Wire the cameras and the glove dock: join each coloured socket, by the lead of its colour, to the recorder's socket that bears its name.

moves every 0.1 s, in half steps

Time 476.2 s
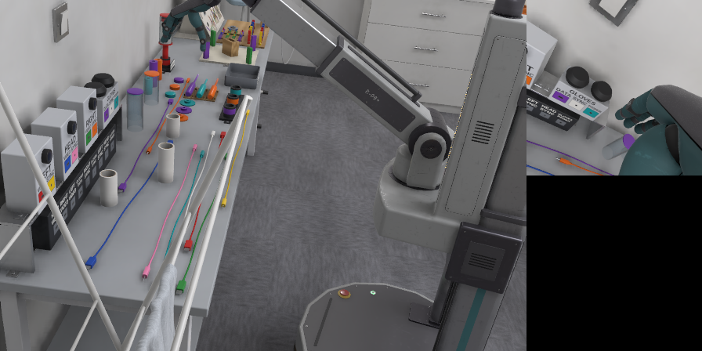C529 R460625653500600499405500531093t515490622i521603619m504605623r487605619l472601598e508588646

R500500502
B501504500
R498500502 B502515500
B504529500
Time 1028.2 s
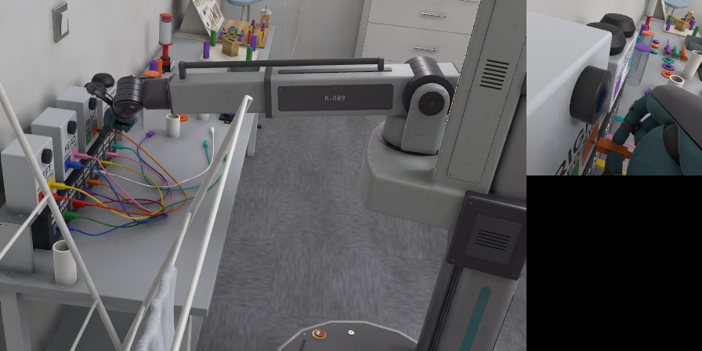C529 R412681618453588506512500599000t516537604i520557603m507532570r492529563l483531556e461635586

R490502502t501509493i502489493
Rt501511493i501488493
Rt502512492i502487492
Rt503514490i503486491
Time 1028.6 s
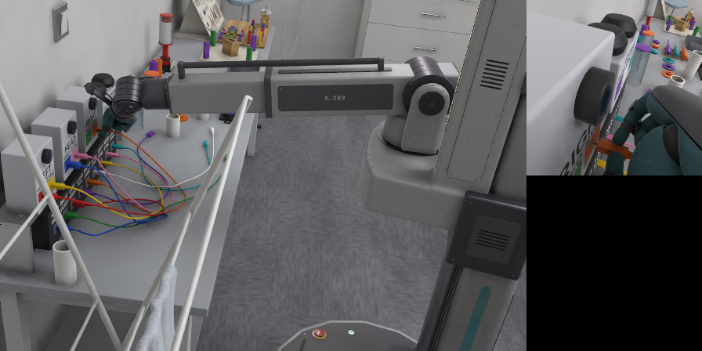C529 R412681618453588506512500599000t515537604i520557602m507532570r492529563l483531556e460635586

R494500501t504516488i503484489r499500499l501500501
R490502502t504519485i504482486
R484502501t504520485i504481486
R480502501500500500500i504481485
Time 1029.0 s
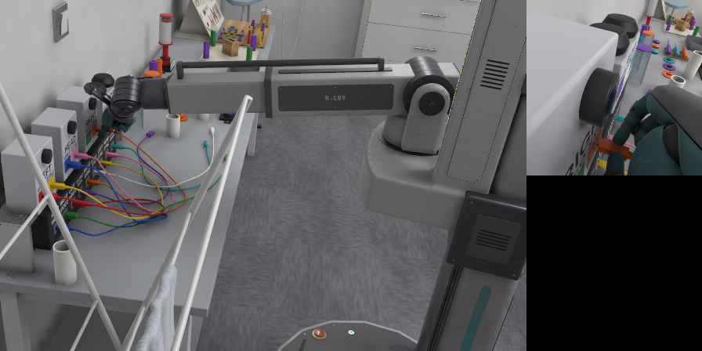C529 R411681618453588506512500599000t514537604i519557602m507532570r492529564l483531556e459636586

R480502499
R482502499
hold
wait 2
R494500499t503511493i502489493
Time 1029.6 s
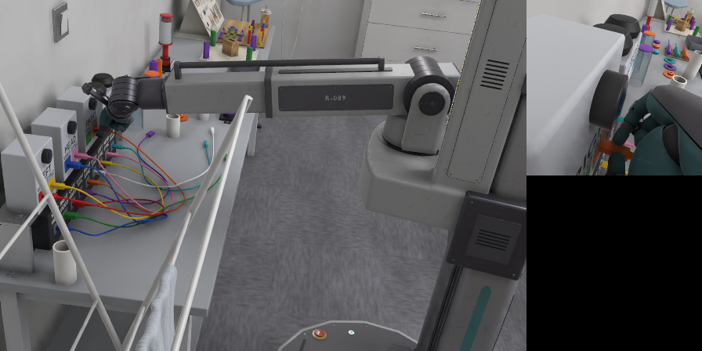C529 R410681618452588506512500599000t514538604i520557603m507532570r492529564l483531556e458636586

R498500500t500499500i500499500r501500500l501500500
R500500500i500501500r501500500l501500500
Rr499500500l500500501
R500502500t500499499i500501500r499500500l499500500
hold
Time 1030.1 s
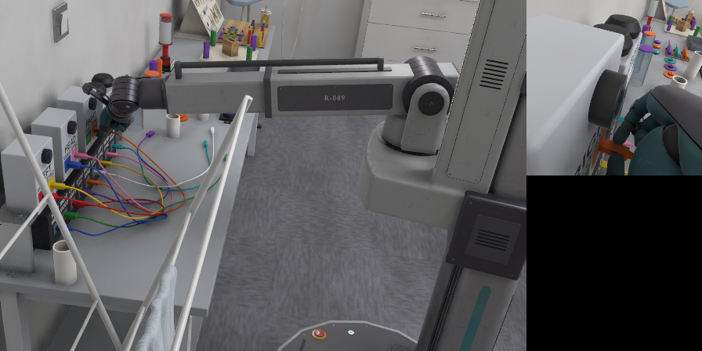C529 R410681618452588506512500599000t513536604i519559603m507532570r492529564l482531556e459635586

R506502501500498500500t500495500i499504501m500500501l500500501
R514502500500496502500t502494500i499507502m500501508r500501507l501500505
R520504499500496502500t503495501i498507502m500501511r500501506l500500509
R520504501500496502500t503498500i499504501m499502511r500500507l500501510
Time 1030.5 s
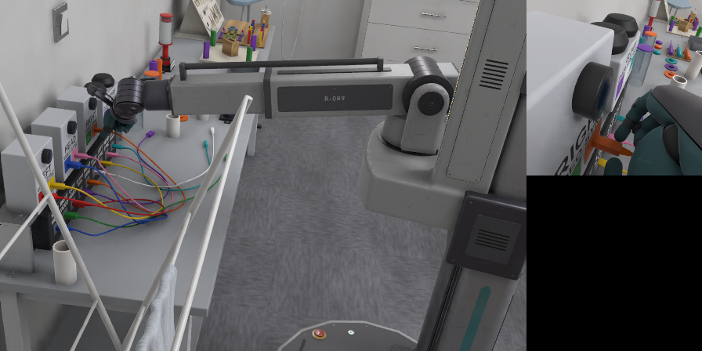C529 R412681618452587505510500599002t514531604i518564604m507533574r492529567l482531559e462636586

R520504501498496502500i499500500m499503509r499502507l500500504
R518502501498496502500t501500500i500499500m499503506r499502506l500501502
Rt501500500m500501503l500501502
R504500501i500499500m500501502r500501503l500501505
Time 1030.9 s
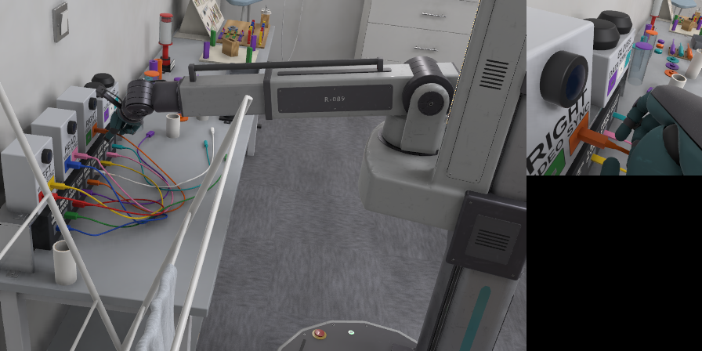C529 R416682617450587503507500600006t517530604i518566605m506536585r491531576l482531565e467637586

Rl500501505
hold
R498500502t500501500i500498500
R495500507t500505500i501495499m500500501
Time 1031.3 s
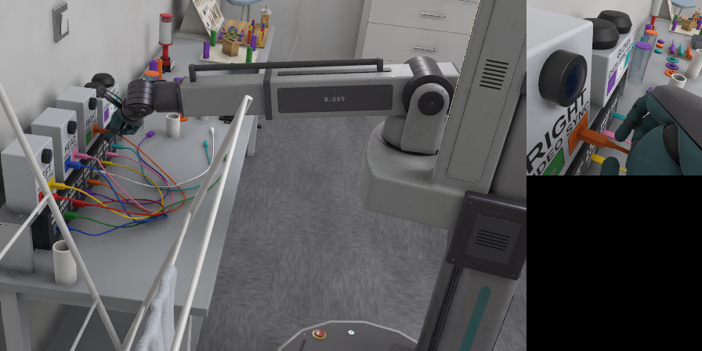C529 R416682617450587503507500600005t517531604i518565605m506536586r491532579l482532570e467637586

R493500509502498500500
R497500509i501495499
Ri500496499
Rt500501500i500496499
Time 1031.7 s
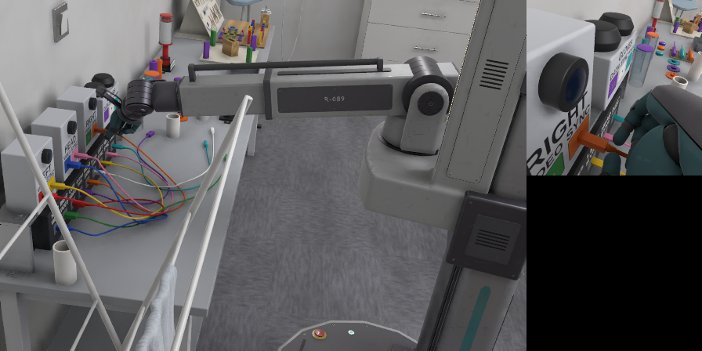C529 R416682618450587504506499600000t517535604i519559604m506536587r491532579l482532570e467637587

Rt500502500i500496499
Rt500503500i501496499
R498500502t500504500i501496500
R496498501t500501499i500499500
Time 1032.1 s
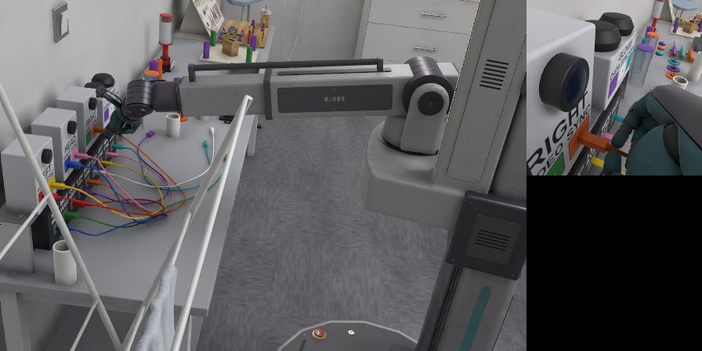C529 R415682618450587504506499600000t517537605i520555603m506536587r491532579l482532570e467637587

R494498499t501506496i501495497m500499497r500499497l501499498
R492500499t502512493i502490493m500498496r500499496l501499496
R492500499t502514492i502488491m500498496r500499496l502499496
R488500500m500498496r500499496l502499496
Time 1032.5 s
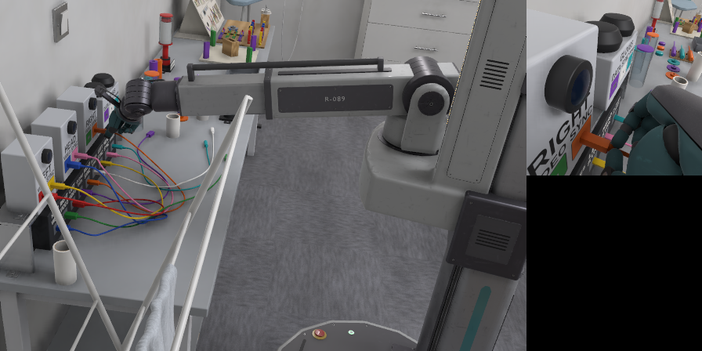C529 R415682618450587504507499600000t517539603i520555603m506534583r491531575l483531566e466637587

R486502500i503488491m500498496r500499496l502500496
R484500501m500499496r500499496l501499496
Rm500499496r500499496l501499496
Rm500499496r500499496l500499496
Rm500499496r500499496
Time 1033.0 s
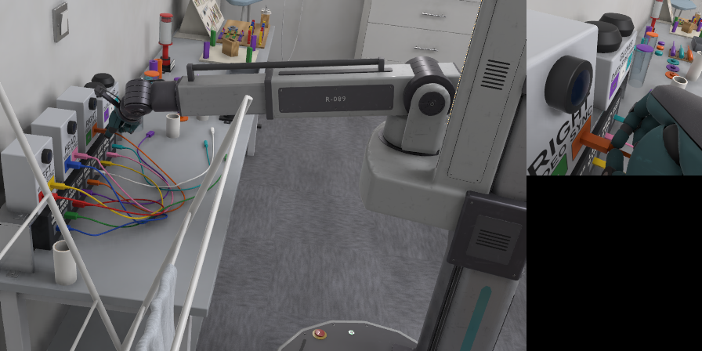C529 R415682618450587504507499600000t516539604i519555603m507532577r492529570l484530560e465637587

Ri503488492
R492500499t502507495i501493495m500500501r500500501l500500502
R496500501t501498500i499504500m500502505r500501503l500501507
R500500500t500490501i498512502m500502506r500503509l499501507
R502500500t501488502i498513503l499502509
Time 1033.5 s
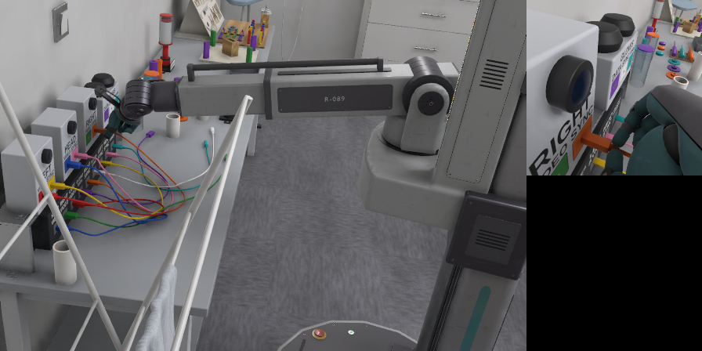C529 R415682618450586504507499600000t517537603i519559603m507533580r492530573l483530564e466637586

Rt501489502m500501503r500501503
Rt501496500m500501503r499500502l500502505
Ri500501500m500501503l500501502
Rm500501503
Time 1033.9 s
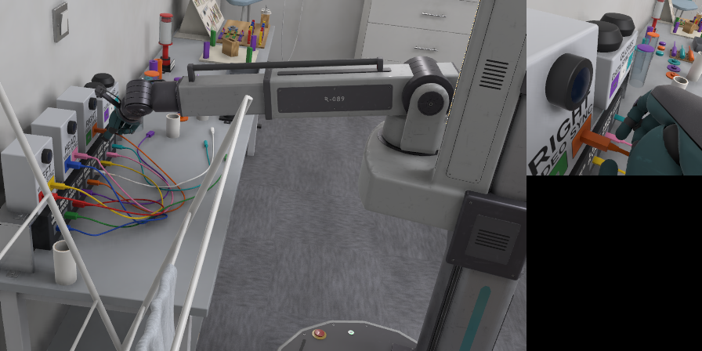C529 R415682618450587504506499600009t518528605i517568605m507535583r491531578l482532570e466637586

R502498502i500499500m500501503
R512484502m500501503
R522466500
R535456502498502500500
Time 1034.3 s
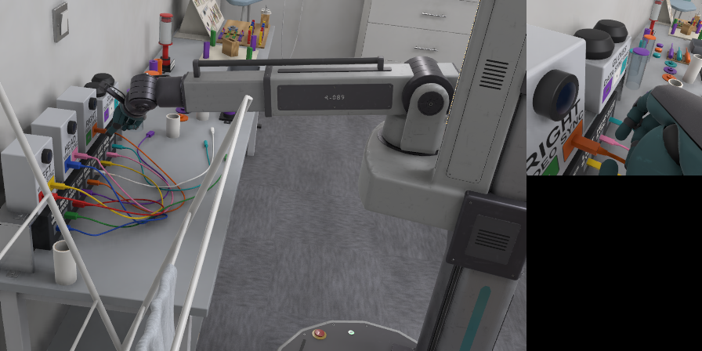C529 R419677618450587504507500600009t518528604i518567605m507536587r491531579l482532570e469634586

R543454505500506500500
R558466517500518500500
R567482527500530500500
R571494535500536500500
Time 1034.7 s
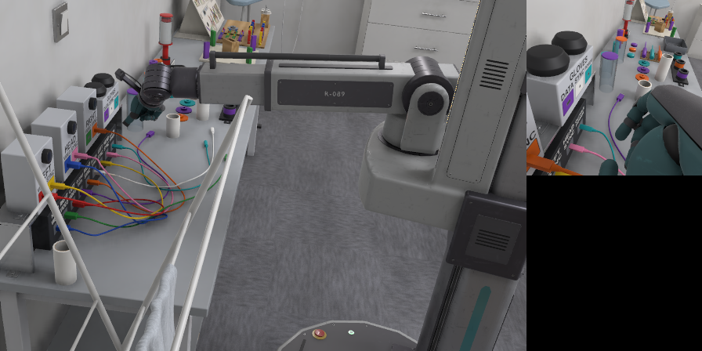C529 R432671622451586511522500598009t518528604i518567605m507536587r491531579l482532570e477627586

R569500537500538500500
R569502539500538500500
R569504539500538500500
R567504539500538498500
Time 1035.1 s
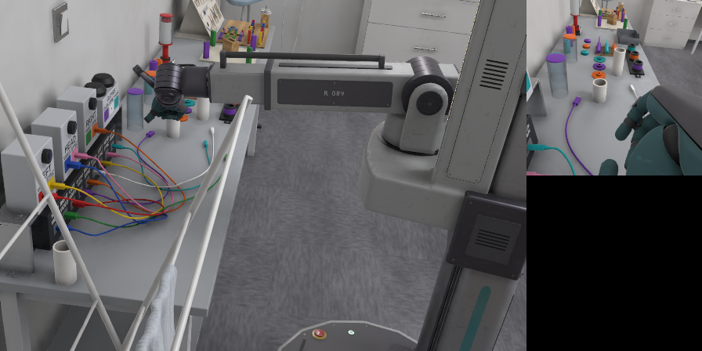C529 R447671630455586524547500588009t518528604i518567605m507536587r491531579l482532570e483627589

R567504539500540498500
R567504539500540500500
R569504539500540500500
R569502539500538498500
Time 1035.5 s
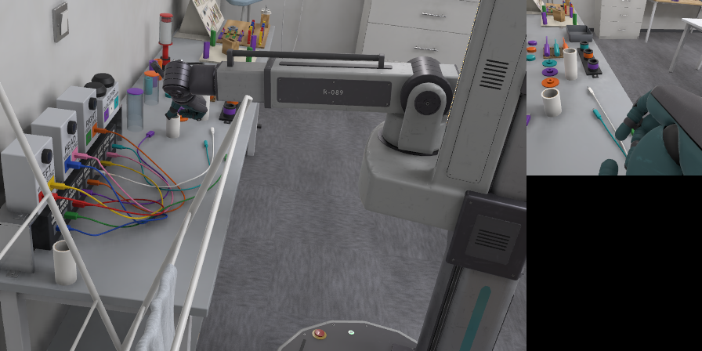C529 R460672637462586534568501574009t518528604i518567605m507536587r491531579l482532570e487628594

R567502539500538498500
R567504539500540498500
R567504539500540498500
R568504541500538498500
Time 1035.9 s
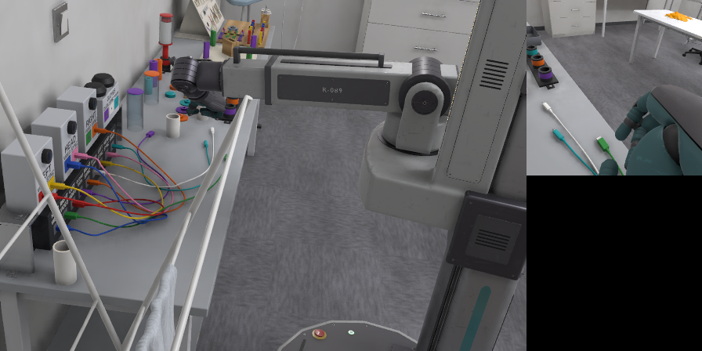C529 R475672645474587543585500552009t518528604i518567605m507536587r491531579l482532570e491628601

R568504541500538500500
R567504539500540500500
R565508540500540498500
R559524539500536498500
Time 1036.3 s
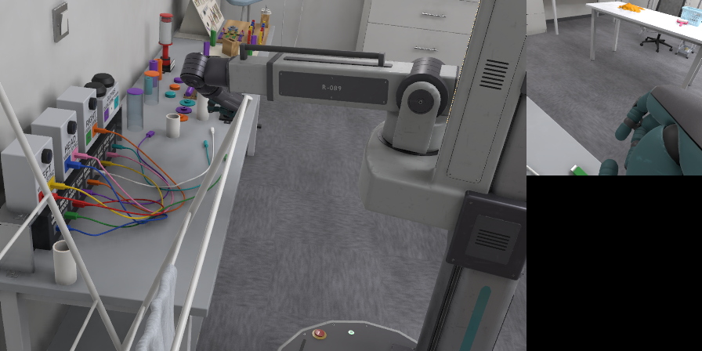C529 R492674655488587548597501523009t518528604i518567605m507536587r491531579l482532570e495628611

R551544536500532498500
R533566525500524500500
R511582514500514500500
R495590507
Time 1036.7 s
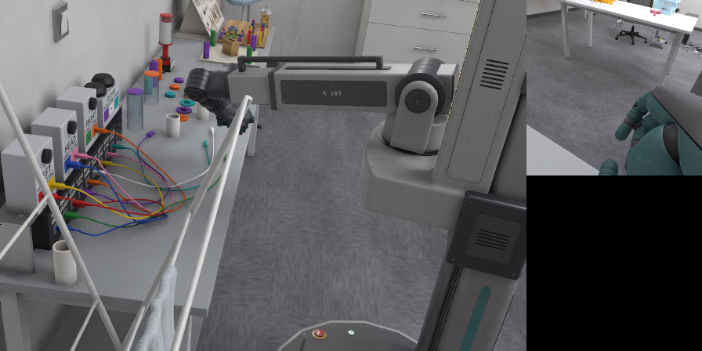C529 R498688659495587550600500508009t518528604i518567605m507536587r491531579l482532570e496639619

R488590504
R488590500
R488586500
R490574502
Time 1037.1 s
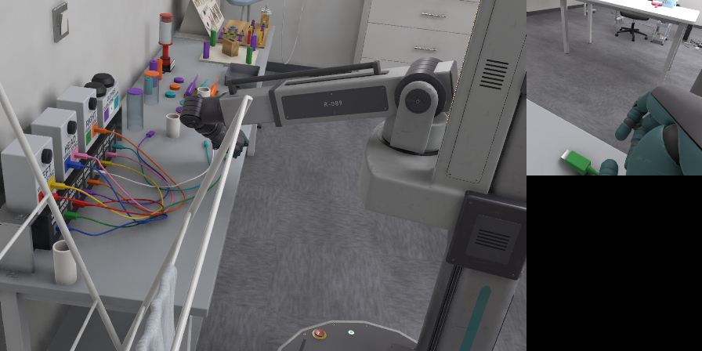C529 R496705659496586550600500508009t518528604i518567605m507536587r491531579l482532570e493656620

R492556501
R496530501
R498510500
hold
hold
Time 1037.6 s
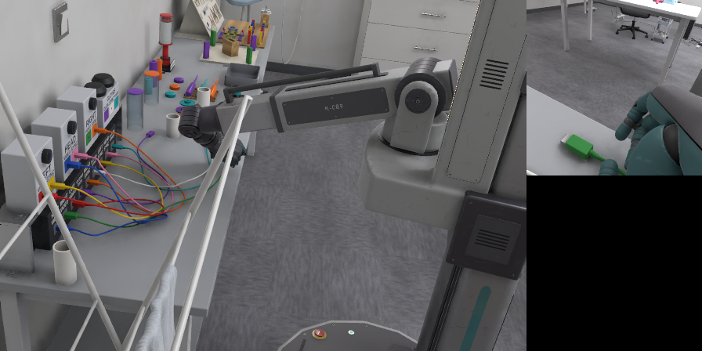C529 R495713659496587550600500508009t518528604i518567605m507536587r491531579l482532570e492663620

R499504516
R499510533500502500500
R498516539
R498516537500502498500
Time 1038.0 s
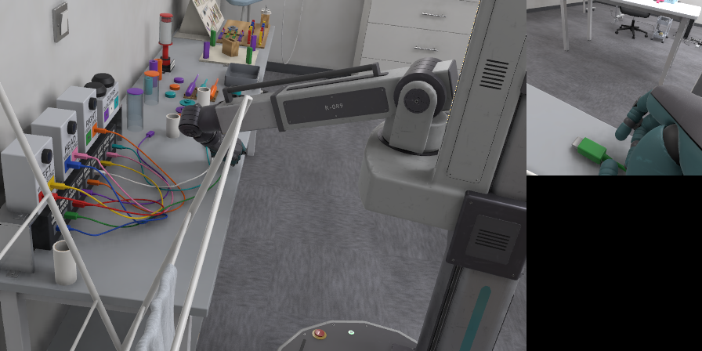C529 R495715664496587550600500507009t518528604i518567605m507536587r491531579l482532570e491664625

R498518527
R500518514
R499518506
R499518504
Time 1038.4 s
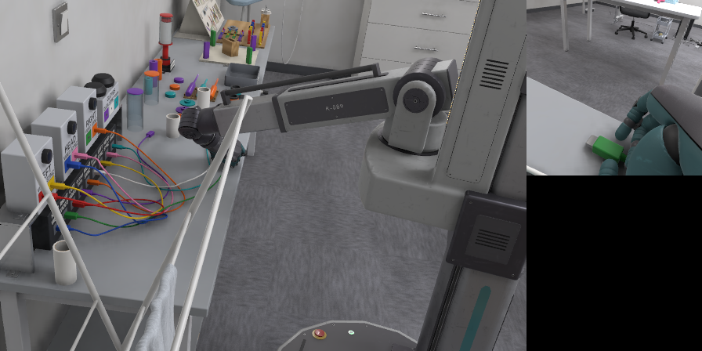C529 R495719668497587550600500507009t518528604i518567605m507536587r491531579l482532570e490668629

R499512504
hold
hold
Rt500504500i501497500
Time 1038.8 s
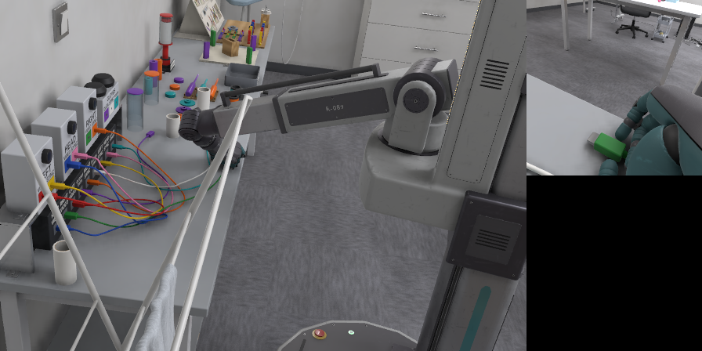C529 R495720668497587550600500507009t518527604i518567605m507536587r491531579l482532570e490669629

R498502502t500505500i501495500
hold
R500502502t499504499i500495499
Rt499504499i500495499
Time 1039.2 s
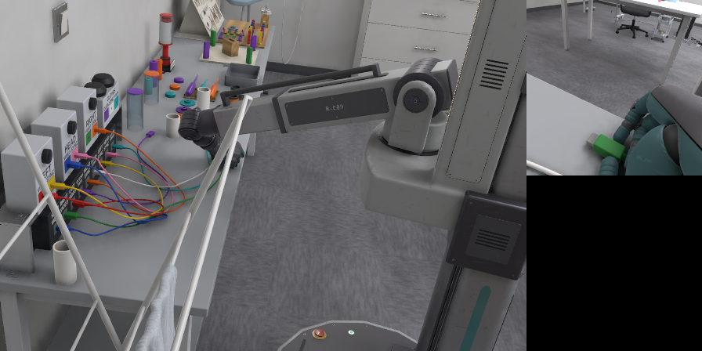C529 R495720669496587550600500507004t518530605i519562605m507536587r491531579l482532570e490669629

Ri500495498
Rt499500499i500499499
Rt501508496i502492495m500500498r500500497l501500499
Rt501516492i503485490m500498496r501499496l501499496
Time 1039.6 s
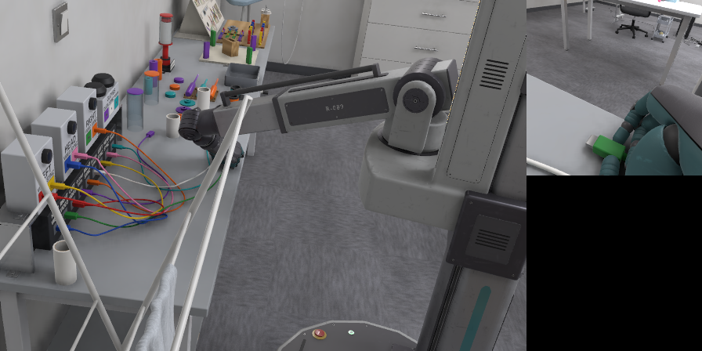C529 R495720669497587550600500507001t518531604i519559604m507536587r491531578l482532570e490669629

Rt502521488i504481486m500498496r501499496l502499496
Rt502521488m500498496r500499496l502499496
Rm500498496r500499496l502500496
R500500500t502521487i504482486m500498496r500499496l501499496
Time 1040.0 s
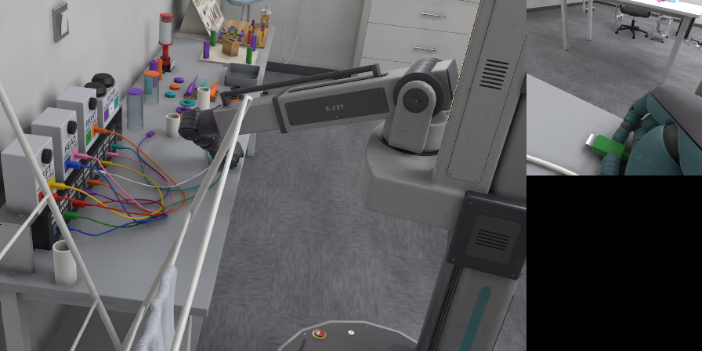C529 R495720669497587550600500507000t518533605i520558603m507533581r492530573l484531564e490669629

R500492500i504481486m500499496r500499496l501499496
R500484502t502521486m500499496r500499496l500499496
R498478502m500499496r500499496
R498478500m500499496r500499496
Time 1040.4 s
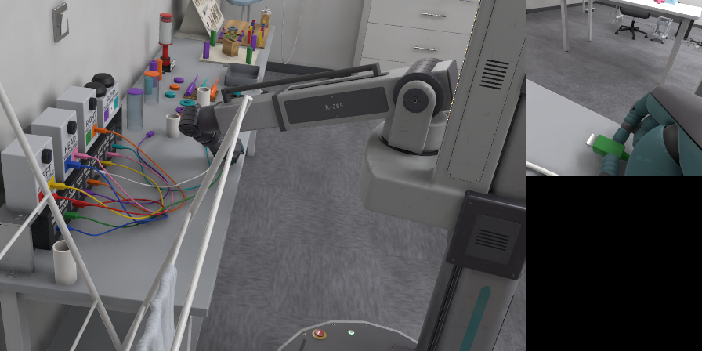C529 R495717669497587550600500507000t518534605i519558604m507532577r492529569l484530559e490666629

R498486500m500499496r500499496l500501499
hold
hold
Rm500501498r500500497l500501499
R500496500
